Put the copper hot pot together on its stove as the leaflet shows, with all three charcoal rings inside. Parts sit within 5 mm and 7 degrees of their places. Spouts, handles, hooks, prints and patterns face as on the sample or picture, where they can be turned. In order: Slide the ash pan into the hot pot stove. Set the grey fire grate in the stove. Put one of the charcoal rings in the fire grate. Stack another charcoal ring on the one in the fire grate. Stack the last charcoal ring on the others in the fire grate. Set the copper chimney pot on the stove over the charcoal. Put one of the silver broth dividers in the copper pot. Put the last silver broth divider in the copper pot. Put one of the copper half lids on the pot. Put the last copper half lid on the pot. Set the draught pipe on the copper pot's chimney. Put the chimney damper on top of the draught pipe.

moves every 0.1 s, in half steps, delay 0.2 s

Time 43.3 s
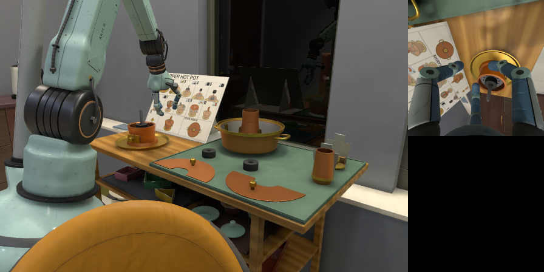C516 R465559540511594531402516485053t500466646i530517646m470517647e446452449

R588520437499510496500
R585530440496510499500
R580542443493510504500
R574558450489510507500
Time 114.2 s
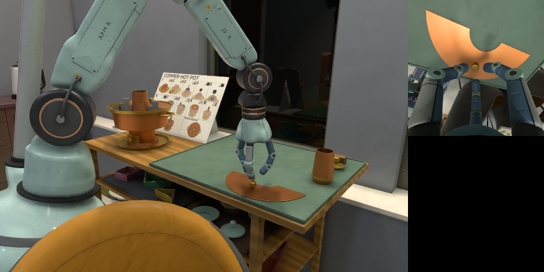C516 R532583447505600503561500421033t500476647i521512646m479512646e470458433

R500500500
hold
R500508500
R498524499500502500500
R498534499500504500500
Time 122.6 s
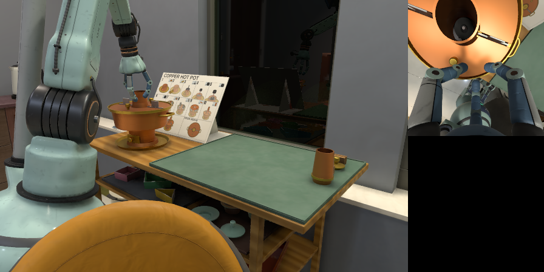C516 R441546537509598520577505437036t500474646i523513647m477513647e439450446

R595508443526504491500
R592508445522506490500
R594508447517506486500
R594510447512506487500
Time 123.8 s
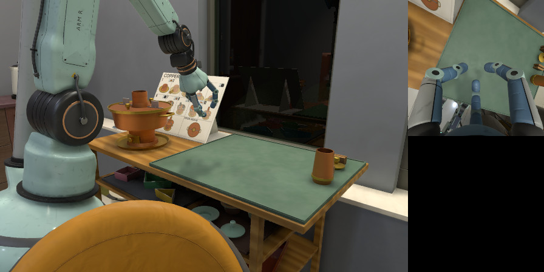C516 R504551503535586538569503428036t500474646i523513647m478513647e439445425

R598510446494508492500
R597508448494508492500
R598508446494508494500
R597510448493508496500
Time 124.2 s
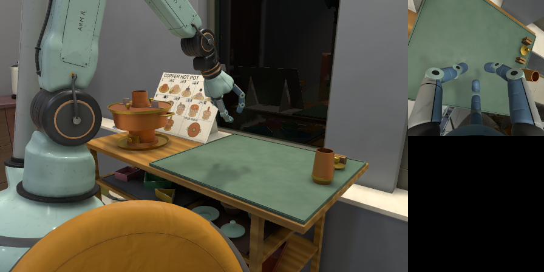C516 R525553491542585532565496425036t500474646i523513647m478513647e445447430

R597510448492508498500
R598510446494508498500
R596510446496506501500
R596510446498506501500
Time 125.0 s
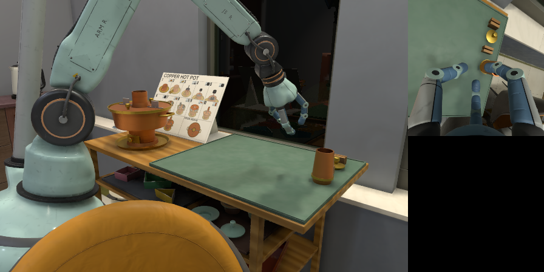C516 R567557469545586525558493419036t500474646i523513647m478513647e469457434

R568518462
R543524476505502497500
R521516487
R507506496
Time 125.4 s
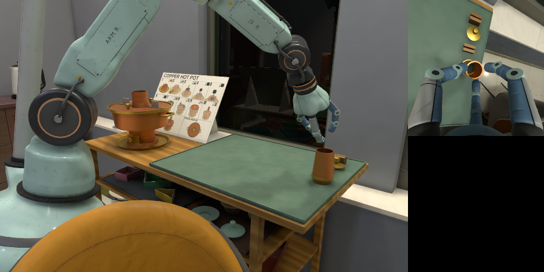C516 R582561460546584528557496418036t500474646i523513647m478513647e480464432

R500500500
hold
hold
hold
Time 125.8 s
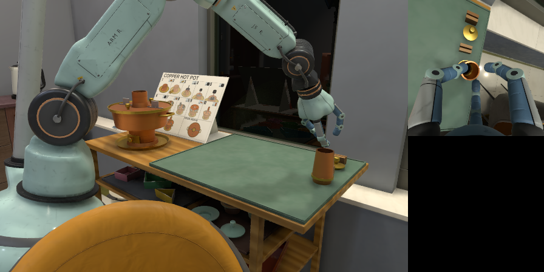C516 R583561460547584528556496418036t500474646i523513647m478513647e481464432

Rt500488500i510506500m489506500
Rt500482500i516509500m484509500
hold
hold
hold
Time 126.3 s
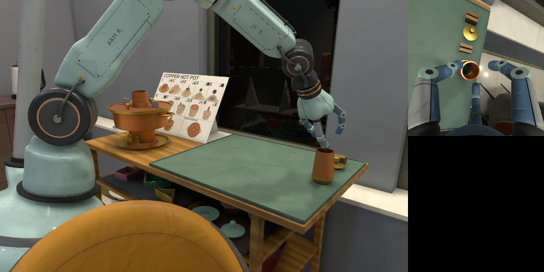C516 R583561460547584528556496418065t500459646i535520647m465520647e481464432

hold
R500512500
R500532500
R499550502
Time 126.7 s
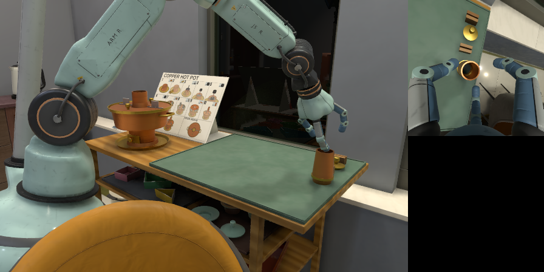C516 R583562460547584528556496418072t500456646i538522647m462522647e481465432

R499558502
R500556500
R500546500
R498532499
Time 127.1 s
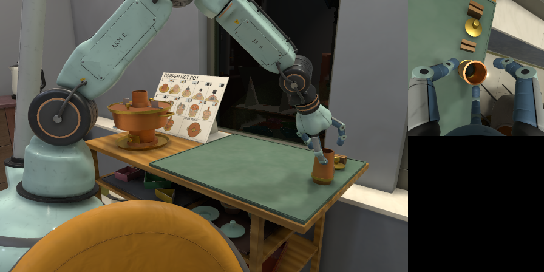C516 R583574460546584528556496418072t500456646i538522647m462522647e486469433

hold
R500502500
hold
hold
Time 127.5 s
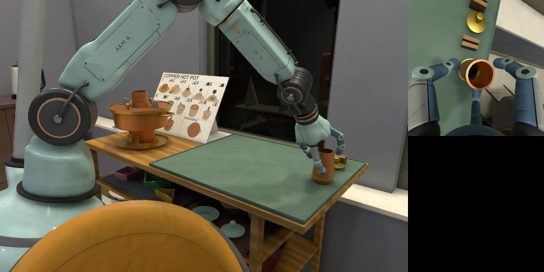C516 R583578460547584528556496418072t500456646i538522647m462522647e488471433

Rt500505500i496497500m505498500
hold
Ri496497500m505497500
Rt500505500i495498500m505497500
Rt500505500i495498500m505497500
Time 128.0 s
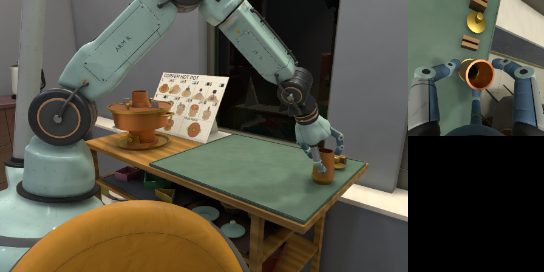C516 R583578460547584528556496418064t500460646i535520647m466520647e488471433

Rt500505500i495498500m505497500
Rt500505500i499499500m501500500
Rt500505500
Rt500501500i496498499m504498499
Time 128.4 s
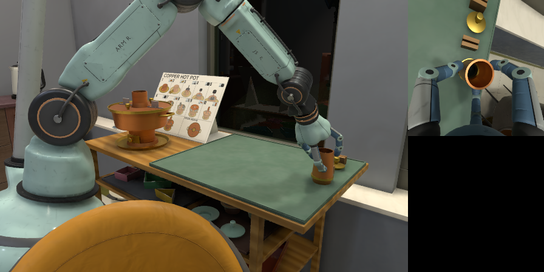C516 R583578460547584528556496418055t500467647i532519647m469518647e488471433

Rt500504498i490494497m510494497
Rt500508497i485491495m515491495
Rt500509497
R498488501
R495468503498496499500i487493496
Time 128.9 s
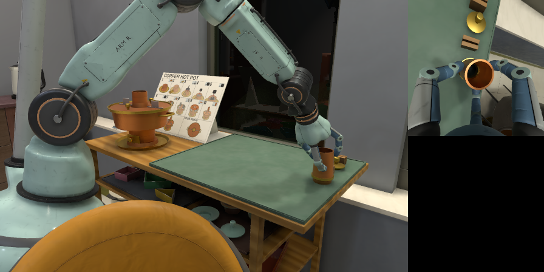C516 R583578460547584528556496418051t500467646i530517646m471517646e488471433

R484448512498490501500t500510497m511494496
R467436525495484503500i490493497m508495497
R446436538494480505500
R428450549494478505500
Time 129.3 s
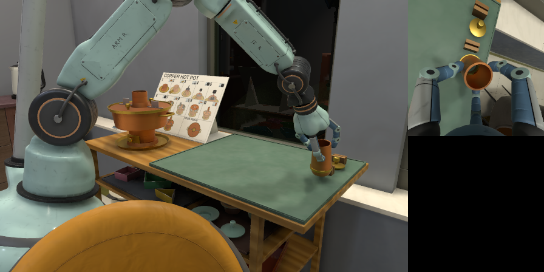C516 R579568463544585529562495422049t500467646i528517646m474515646e482466433

R420464557494478505500i490492496
R417470560494478505500
R417472558494476505500
R417472558496476505500i491491497
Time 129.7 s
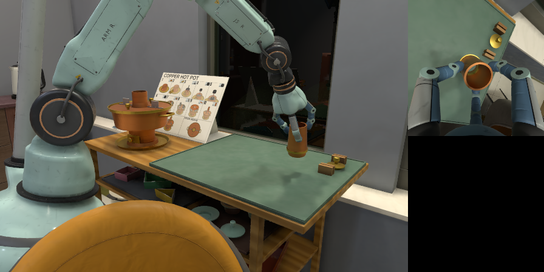C516 R562560475536588532574493433048t500467646i528517646m474515646e470458435

R418472556496476505500
R417472558496476505500
R417472558496476505500
R417474558498476506500
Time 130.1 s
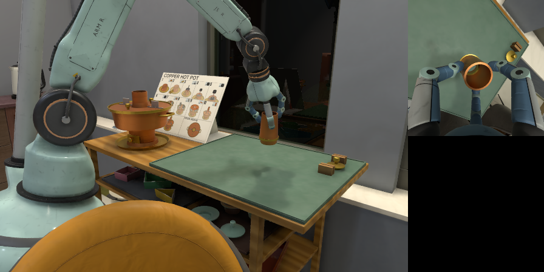C516 R543554487528590534585494448049t500467646i529517646m474515646e459453435

R417472560499476504500
R417472558499476504500
R417472558501474504500i491490497m507494498
R417472558501476504500
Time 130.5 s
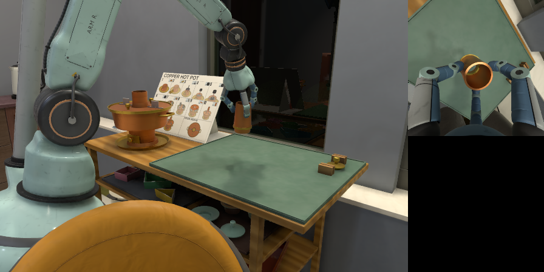C516 R524548500519591537593495464049t500467646i529517646m474515646e451449433

R417472558501476504500
R417472560501476502500
R419474561503476503500
R417474558503474503500
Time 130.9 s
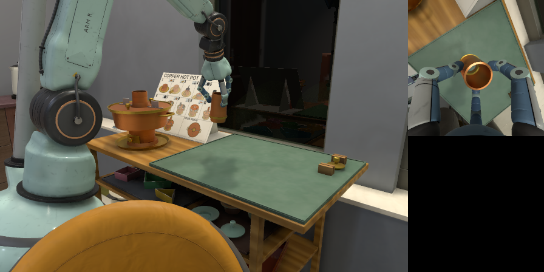C516 R506542513510591539598497482049t500466646i529516646m474515646e446448432

R417472558503474503500
R417472558503476503500
R417474560505476504500
R417474558505476504500i491490496m506494498
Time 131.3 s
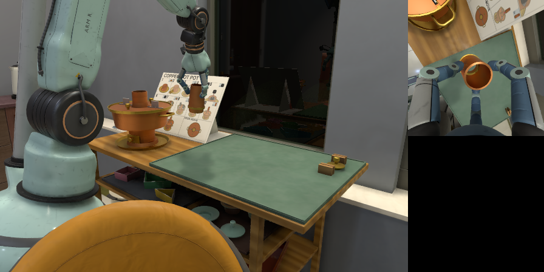C516 R487537525502591542600498501049t500466646i529516646m474515646e444447432

R417472558505476504500
R417474558506476502500
R417474560508476502500
R417472560508476502500
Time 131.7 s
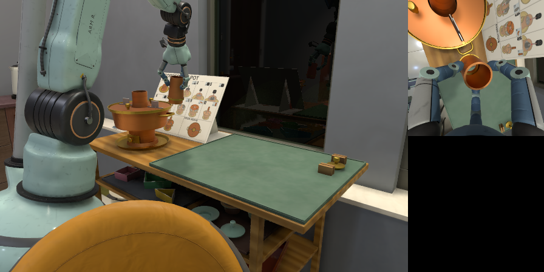C516 R468531538493589544598499518049t500466646i529516646m474515646e443447434

R415474560508476502500
R417474558508476502500
R417474558508476502500m505494498
R420474555508478500500
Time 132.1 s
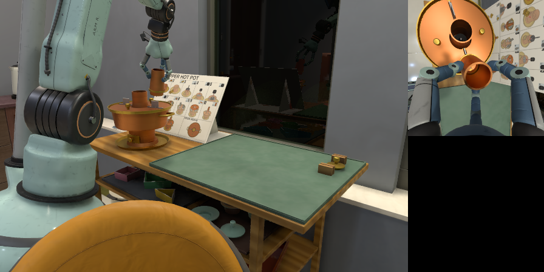C516 R450525551484587546593498536049t500466646i529516646m474514646e443449440

R431484548508482500500
R452502533508486502500
R473510521506490502500
R489506507
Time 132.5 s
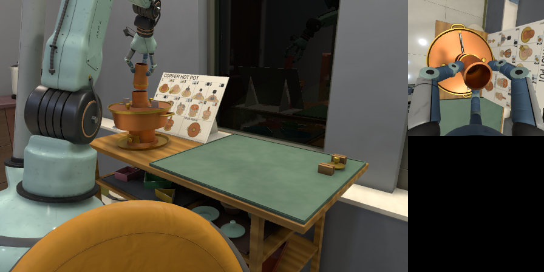C516 R435522561477585548587496548049t500466646i529516646m473514646e441451447

R498502501
hold
hold
Rm504495498
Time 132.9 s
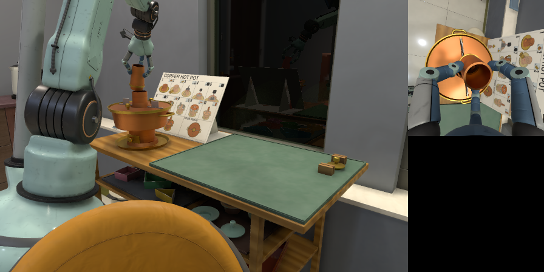C516 R433523562476584548587496550049t500466646i529516646m473514646e441451448

hold
R500498500497500497500
R500496500494500494500
R498496499492500493500
R498498499492500491500
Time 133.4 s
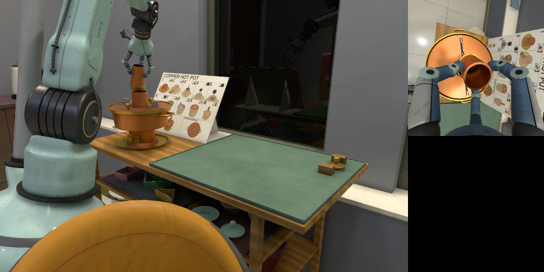C516 R433523562478586546586495550049t500466646i529516646m473514646e441452449

R498498499492500491500
R498496501492500491500
R498498499490500491500
R500498500490500491500
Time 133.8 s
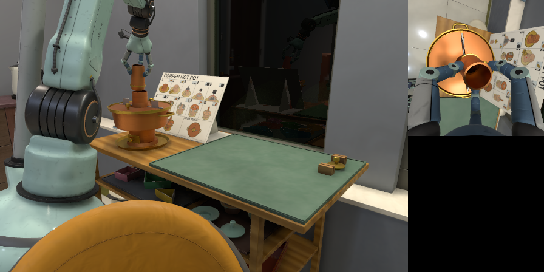C516 R433523562484590541586493550049t500466646i529516646m473513646e440452451

R499498502492500493500
R499498502494500494500
hold
hold
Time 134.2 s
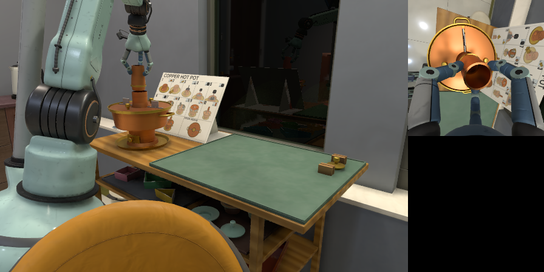C516 R433523562489593535586491551049t500466646i529516646m473513646e439454455

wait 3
R499498498
hold
R499500498
hold
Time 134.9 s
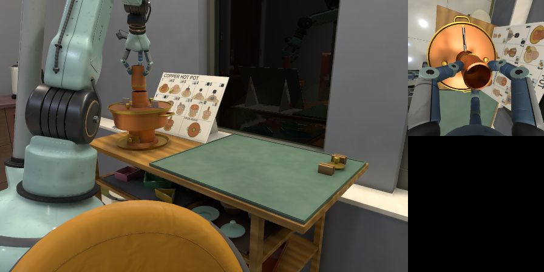C516 R433523562489593535586491551049t500466646i529516646m473513646e439454454

hold
R500498500497500497500
R499498502495500494500t500512496m504497498
R498500501
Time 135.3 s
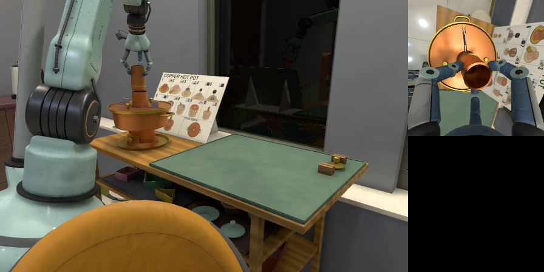C516 R433523562490593535586491551048t500466646i529516646m473513646e439454455

R500502500
R502506499
R502512501
R500518500
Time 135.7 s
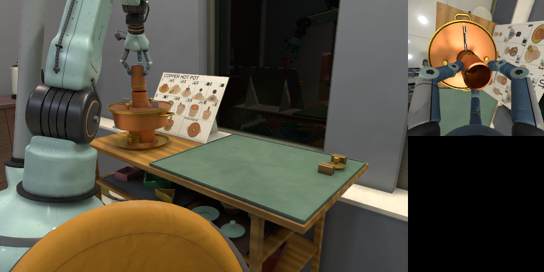C516 R433524562492594533585489551048t500466646i529516646m473513646e439454456

R500520500
R501516498
R500508500
R500502500
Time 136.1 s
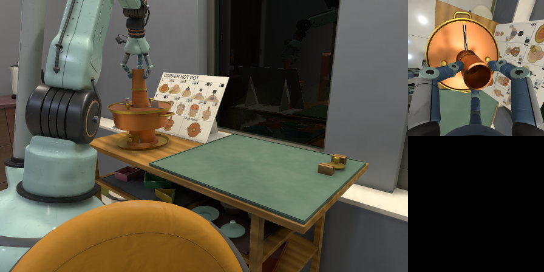C516 R433528562492594533585490551048t500466646i529516646m473513646e439454456

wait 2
R498502499t500505499i496495499m502499500
Rt500499500i499500500m501500500
Rt500498500i502501500m498501500
R500498500t500496500i503502500m496502500
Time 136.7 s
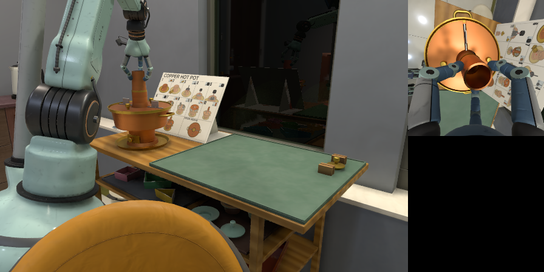C516 R433528562492594533585489551049t500466646i529516646m473514646e439454456

R500478500t500492500i507504500m491505500
R500454500t500494500m492506500
R505430497500502500500
R516420495500504500500
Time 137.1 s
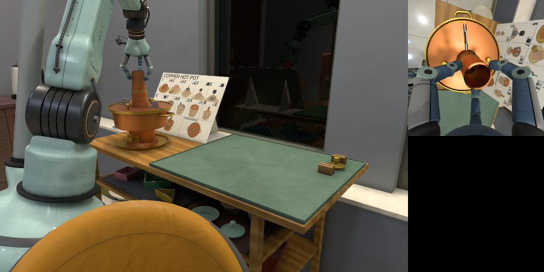C516 R433525562492594533585490551061t500460646i534519647m467517646e439454456

R545440482501506498500
R573470468502510494500
R588504458505512491500
R593528457509512490500
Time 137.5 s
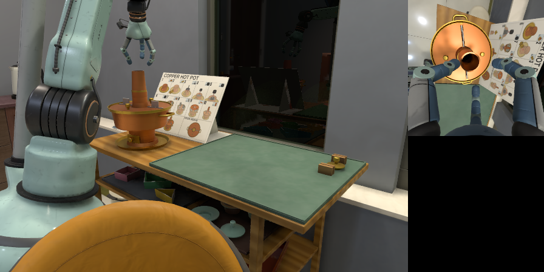C516 R440511559494594534587488548068t500458646i537521646m463521646e440452450

R595538456512512489500
R593540455513512485500
R593538455514512483500
R591538457514514483500
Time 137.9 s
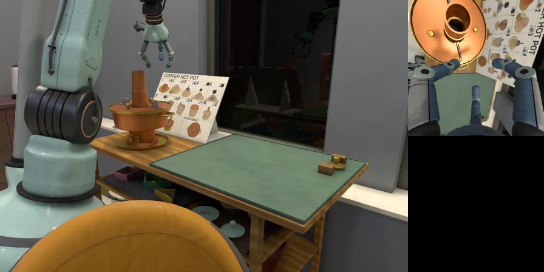C516 R460517550504591541590479538068t500458646i537521646m463521646e442448439

R591540457512514483500
R591540457507512483500
R593538457505512485500
R593540457502514486500
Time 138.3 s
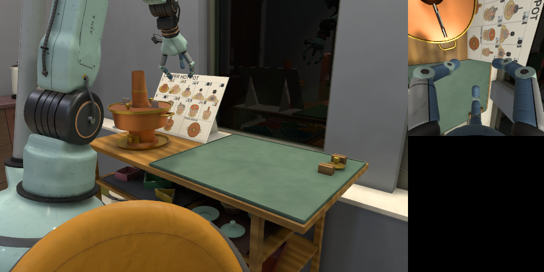C516 R481526541519586548590465527068t500458646i537521646m463521646e442447432

R593540457499514489500
R595540458498512493500
R595540458497512495500
R595540458495514494500
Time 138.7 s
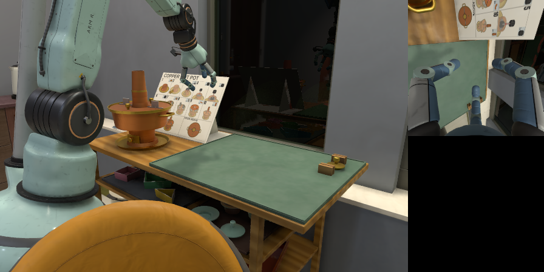C516 R502534531531583547588457518068t500458646i537521646m463521646e445448434

R595540458495514494500
R595540458495512496500
R596540459495512496500
R594538460497512495500
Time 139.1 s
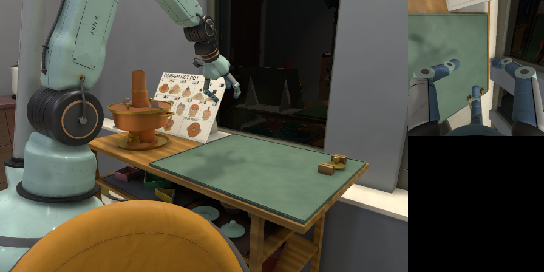C516 R523543522538583541588454511068t500458646i537521646m463521646e452451439

R595538458497512495500
R593538457497512497500
R595540458496512499500
R595538458495510503500
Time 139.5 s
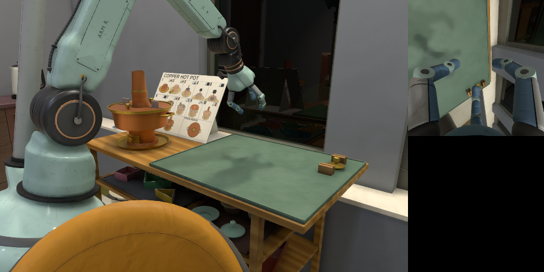C516 R544552513543583536588453505068t500458646i537521646m463521646e462456443

R595538458494510506500
R595540458495510509500
R595540458495510511500
R595538458496510513500
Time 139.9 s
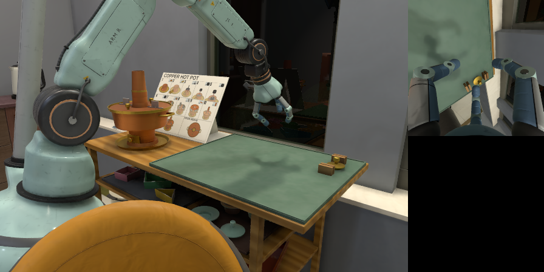C516 R565560504542586529590456500068t500458646i537521646m463521646e476466447

R596540459498510514500
R595540458498510512500
R590538459499508510500
R585536463500508508500
